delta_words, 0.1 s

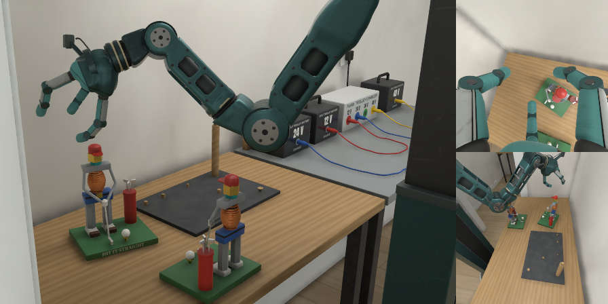R -314 316 1052, -59 80 10, 70 45 55, 83, tips 0 -50 153, 43 25 152, -43 25 153. Camera 606, 1 34 94, 100 -2 0

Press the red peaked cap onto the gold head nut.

R left 6 near 8 cw 1 tipleft 4 open 1t500500500i500500500m501500500
